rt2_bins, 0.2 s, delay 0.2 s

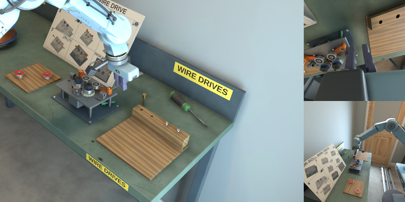R 684 -41 112, 13 -9 -99, -9 -99 7, 18. Base. Camera -2 -619 707, 68 44 -59, 62 -77 14

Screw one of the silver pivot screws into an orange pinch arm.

0 131 100 127 128 137 188 191 128 128 128
